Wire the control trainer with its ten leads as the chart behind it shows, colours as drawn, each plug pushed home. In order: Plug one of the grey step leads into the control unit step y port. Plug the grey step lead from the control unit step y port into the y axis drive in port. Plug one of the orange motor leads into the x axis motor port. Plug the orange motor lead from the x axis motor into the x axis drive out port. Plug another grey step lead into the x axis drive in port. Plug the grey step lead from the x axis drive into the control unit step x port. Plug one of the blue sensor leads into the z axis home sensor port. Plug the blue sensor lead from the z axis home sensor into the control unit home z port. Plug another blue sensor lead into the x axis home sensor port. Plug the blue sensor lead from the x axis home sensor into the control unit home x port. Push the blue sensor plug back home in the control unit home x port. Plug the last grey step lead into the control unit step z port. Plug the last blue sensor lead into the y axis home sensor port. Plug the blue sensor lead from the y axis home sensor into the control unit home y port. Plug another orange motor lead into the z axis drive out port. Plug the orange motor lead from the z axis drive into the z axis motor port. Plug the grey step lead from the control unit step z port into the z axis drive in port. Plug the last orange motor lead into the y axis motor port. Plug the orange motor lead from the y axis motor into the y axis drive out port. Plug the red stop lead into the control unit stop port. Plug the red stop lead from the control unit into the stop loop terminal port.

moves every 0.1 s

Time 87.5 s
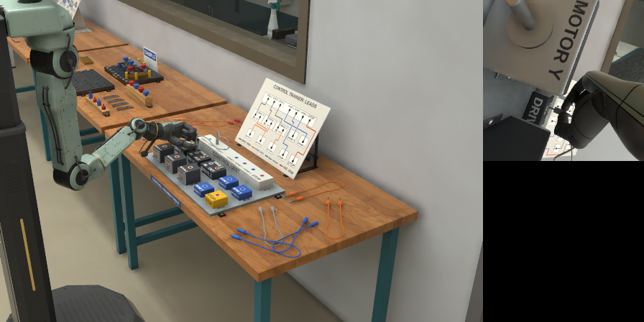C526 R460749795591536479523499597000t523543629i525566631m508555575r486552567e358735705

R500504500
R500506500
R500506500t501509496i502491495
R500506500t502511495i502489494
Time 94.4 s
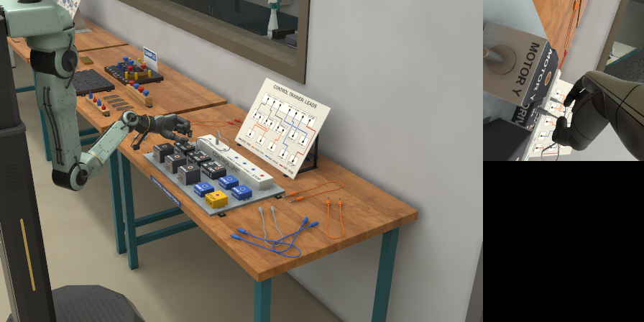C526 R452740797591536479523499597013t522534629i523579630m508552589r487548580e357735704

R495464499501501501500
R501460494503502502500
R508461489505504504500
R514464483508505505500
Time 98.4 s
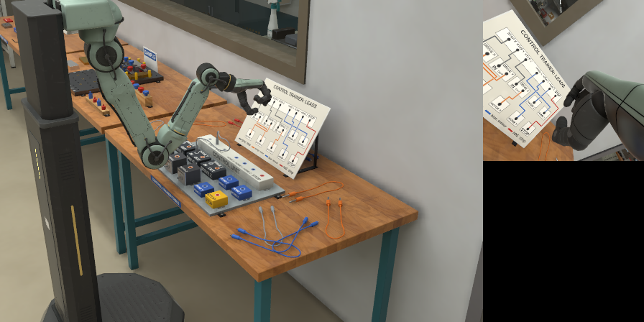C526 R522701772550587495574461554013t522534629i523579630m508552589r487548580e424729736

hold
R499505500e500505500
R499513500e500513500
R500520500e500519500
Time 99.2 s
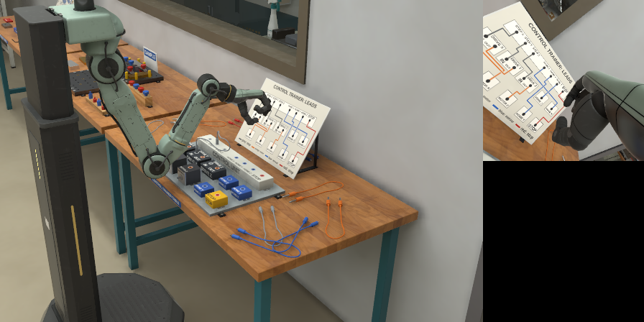C526 R522711772550587495574461555013t522534629i523579630m508552589r487548580e424739736

hold
R501501495501501500500
R502503489502501500500
R502505481504502500500
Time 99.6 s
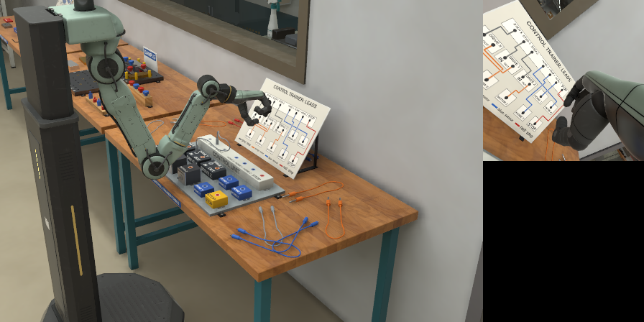C526 R523711770550587495575460553013t522534629i523579630m508552589r487548580e423740735

R501507472506504500500
R502509463508506500500
R503512456510507500500
R505514453511507501500
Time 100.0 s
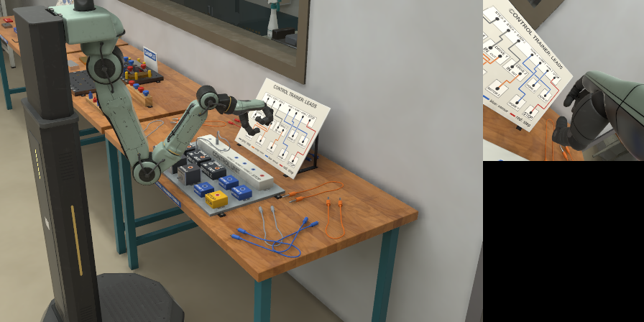C526 R524715754549587502579455542013t522534629i523579630m508552589r487548580e417742728

R509515454511508501500
R517516457511508502500
R523517460511507502500
R529517463510507503500
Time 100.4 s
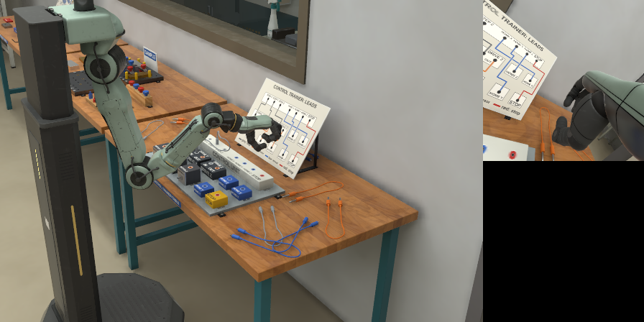C526 R531722736547587513584451525013t522534629i523579630m508552589r487548580e415743722

R534516466510506503500
R537515470510505503500
R539516473509504504500
R541516474509504505500
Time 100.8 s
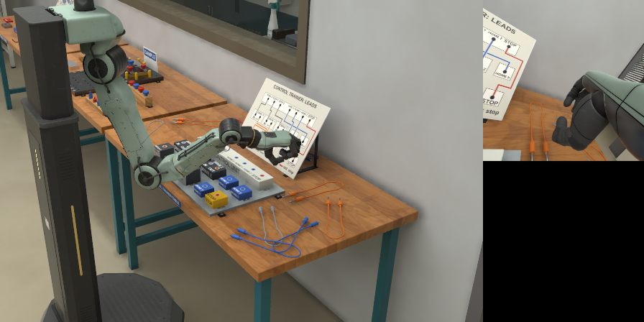C526 R545729724544587522588453512013t522534629i523579630m508552589r487548580e425739717

R542517476510504505500
R542518477510503506500
R540520478510503507500
R537521481509504508500
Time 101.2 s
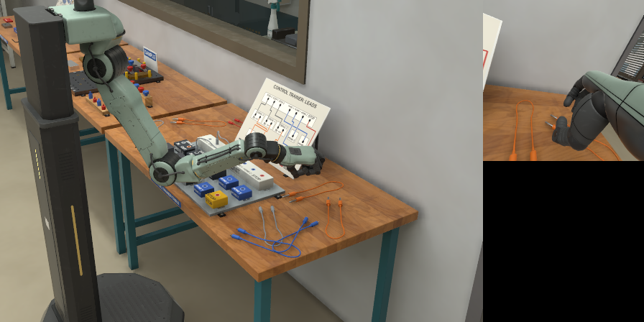C526 R565738712535587535593463500013t522534629i523579630m508552589r487548580e440732710

R533523483509504509500
R528524485508503510500
R523526487508503510500
R518525489507503510500
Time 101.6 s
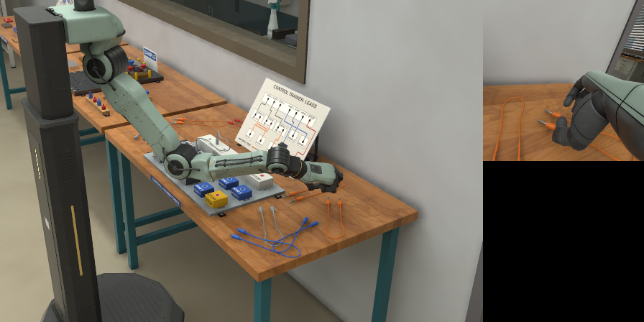C526 R577749706523586546597478492013t522534629i523579630m508552589r487548580e454721704

R513524493505502509500
R508519496503502507500
R503512499502501505500
R501506500
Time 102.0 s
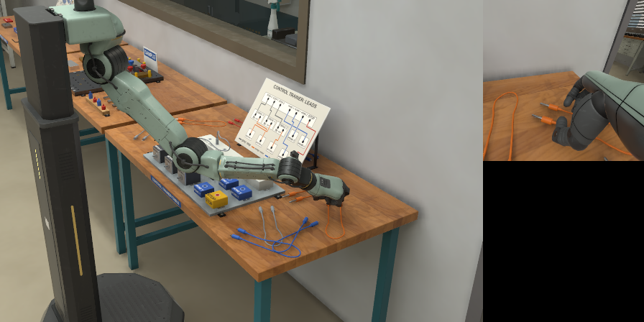C526 R580757703514584552599490489013t522534629i523579630m508552589r487548580e461714701

R501503500500500501500
hold
hold
hold
hold
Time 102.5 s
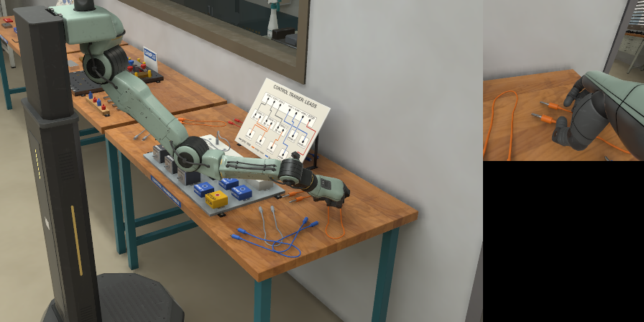C526 R581758703513584552599491489013t522534629i523579630m508552589r487548580e461713701

R500503504t500501500i500498500
R500506507t500500499
R501510510t501504498i501496498m500500498r500500498
R502512513t500501500i500499500m499500500r500501500
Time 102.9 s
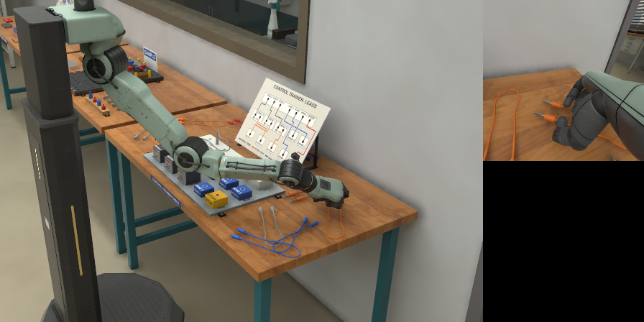C526 R581760706513585552599491489010t522535628i523577630m508552589r487548579e461714702

R501513514t500502500i500498500r500500499
R501513512t500499501i500501501r500500501
R501511508
R500509504
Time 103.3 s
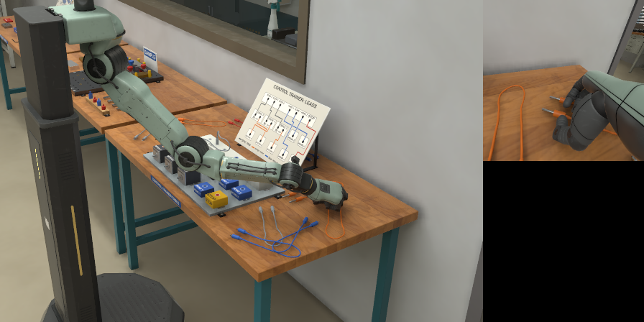C526 R581766711513585552599491489009t523536629i524577630m507552589r487548580e461715704

R499507501
R497506500
R495507501
R494507501
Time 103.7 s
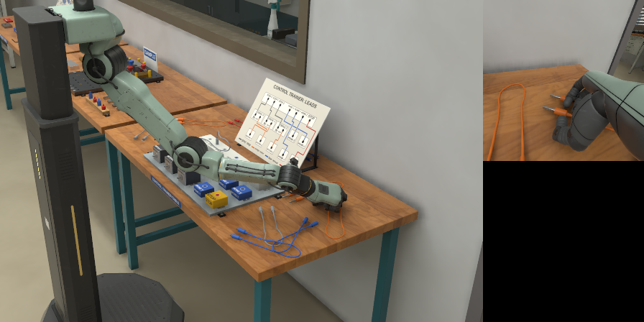C526 R581767711514584552599490489010t523535629i524577630m507552589r487548580e460716705

R494507501i499500501
R495507501
hold
R499505500
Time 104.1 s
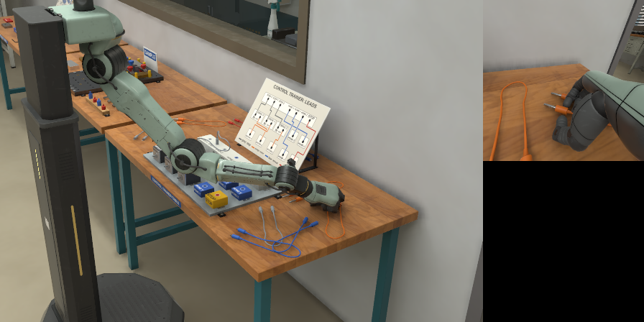C526 R579768712515584551599490489010t523535629i524576630m507552589r487548580e458718705

Ri499501501
hold
Rt500502500
Rt500505500
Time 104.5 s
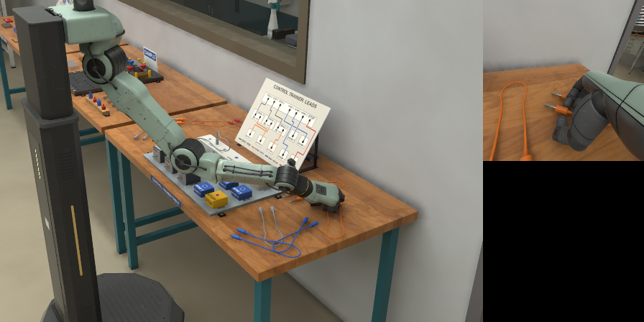C526 R579768712515584552599490489009t523535629i524576631m507552589r487548580e458718705

Ri500501500
hold
Rt500502500
hold
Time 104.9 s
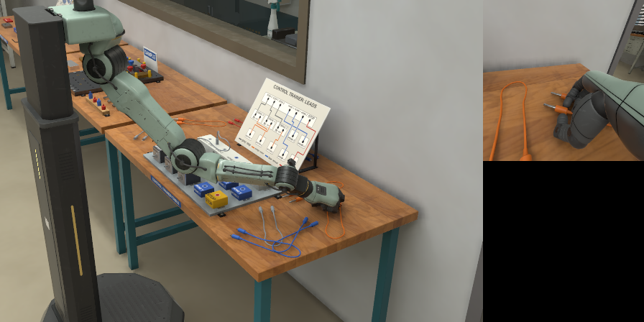C526 R579768711515584552599490489005t523540629i524576630m507552589r487548580e458718705

Ri499501501
Rt499503500
hold
Rt500503500
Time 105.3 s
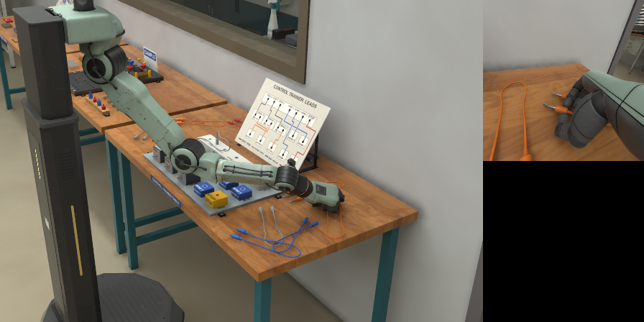C526 R579768712515584552599490489003t522542629i524576630m507552589r487548580e458718705

Rt500503500
Rt500503500
hold
Rt500503499
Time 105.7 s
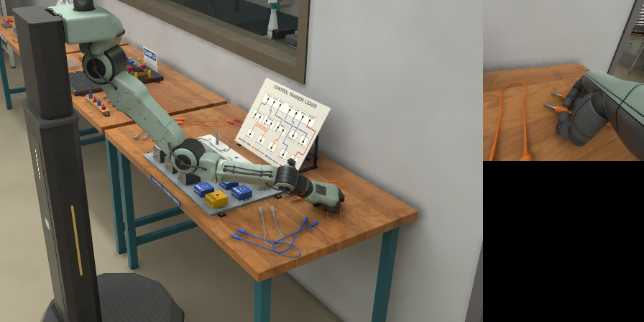C526 R579768712515584552599490489000t522546629i524576630m507552589r487548580e458718705

hold
Rt500499499i500499500
Rt500500499i500497499m501500498r500500498
Rt501501499m501500496r500500496
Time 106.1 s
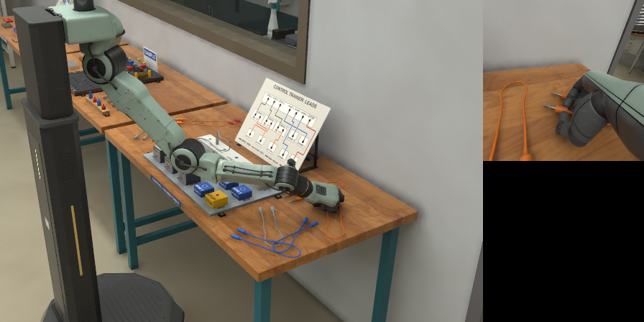C526 R579768711514584552599490489000t522546628i524575630m508552588r487548579e458718705

hold
Rm500500496r500500496
Rm500500496r500500497
Rm500500496r500500497
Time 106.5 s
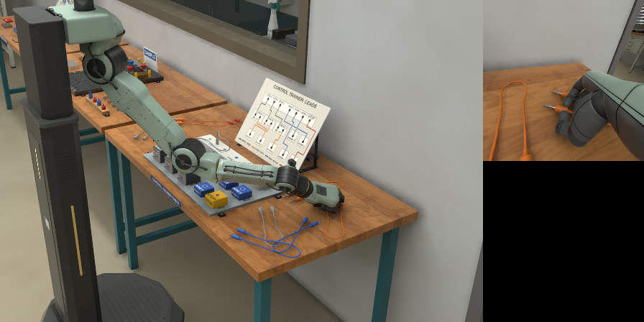C526 R579768711514584552599491489000t523546628i524575630m508552582r487549574e459717705

Rm500500496r500501497
Rt500503499i501497499m500501497r500501497
R499501500t500506497i501494497r500501498
R499500500t501508496i502491496m500501498r500501498
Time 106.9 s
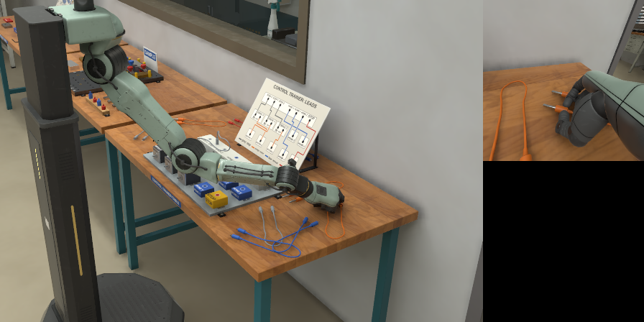C526 R579768711514585552599491489000t522547628i524574629m508553579r487550570e459717705

R499497500t501508496m500501498r500501498
R500494500t501505498i501494498m500501498r500501498
R500491500t500502499i500497499m500501498r500501498
R500490500
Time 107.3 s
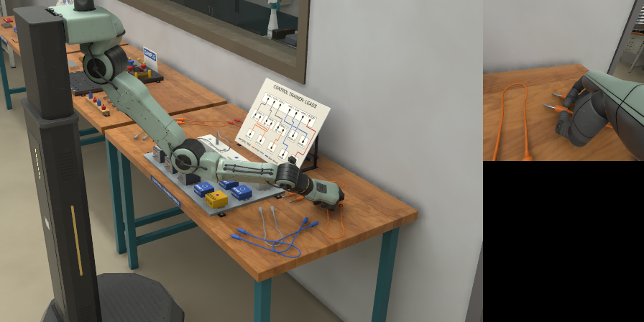C526 R579766712514585552599491489000t522546628i524574630m508554576r487551568e458718705

R500490500m500500499
R500490500t500503499
R500491500
R500494501
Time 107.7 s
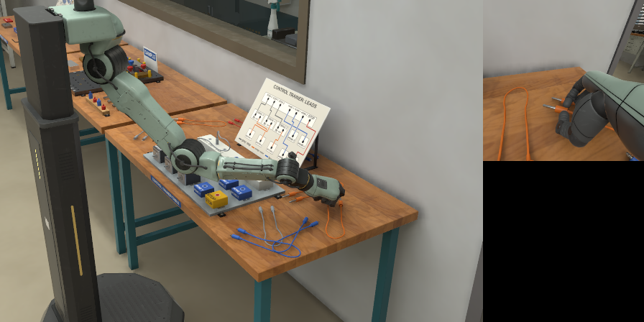C526 R579762711513585552599491489000t522546628i524574630m508554575r487551567e458718705

hold
R500499500
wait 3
R501502500
R501504500
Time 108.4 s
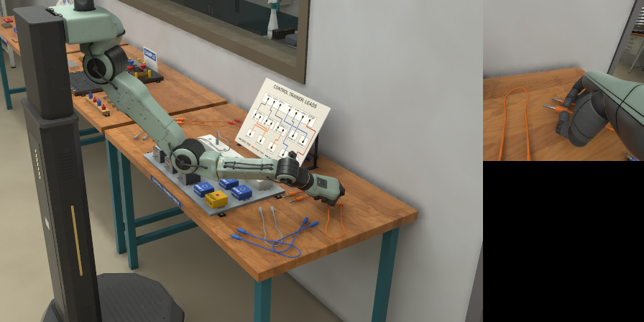C526 R579762712513585552599491489000t522546628i524574630m508554575r487551567e459717705

R502507500499500500500
R503510499
R504511499499500500500
R504510499
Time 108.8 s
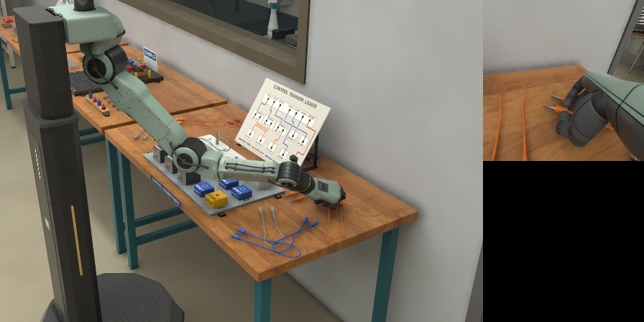C526 R580766711513585551599491489000t522546628i524574630m508554575r487551567e460716705

R503508500499500500500
R501505500
R500502500t501504498i501496498
R500502500
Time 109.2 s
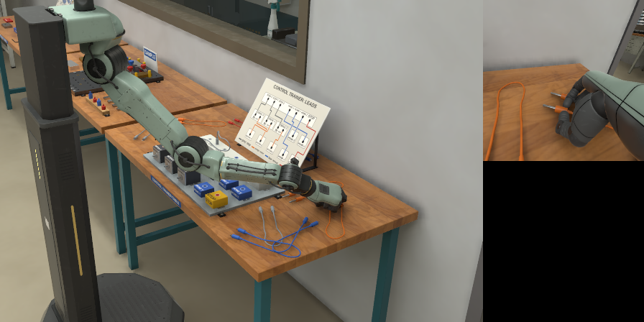C526 R581768711513585550599491489000t522546628i524574630m508554575r487551567e461715705

Rt501505498i501495498
Rt500504498i500496498
Rt500503499i500497499
Rt500501500i500499500
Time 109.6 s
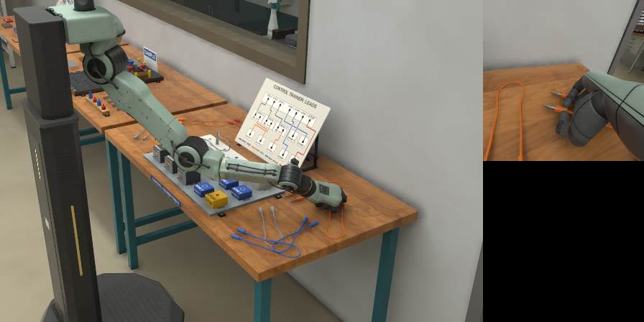C526 R581768711513586550599491489000t522546628i524574630m508554575r487551567e461715705

Rt500499500i501500500
Ri500501500
Rt500499500
Rt500499500i500502500
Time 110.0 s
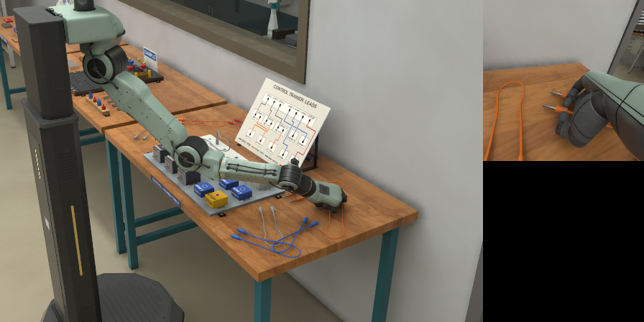C526 R581768711513586550599491489001t522545628i524575630m508554575r487551567e461715705

Rt500497500i500503500
Rt500492501i499507500m500499503r500499502
Rt500490501m500498508r500499506
Rt500491501m500498509r500497508
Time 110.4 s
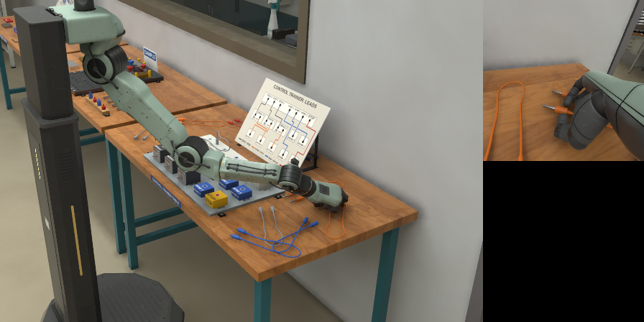C526 R581768711513586550599491489009t522538629i523581630m508553579r487550570e461715705

R500500500t500493501m500499508r500498508
Rt500495500m500500506r500499506
Rt500496500
R499499500r500500502
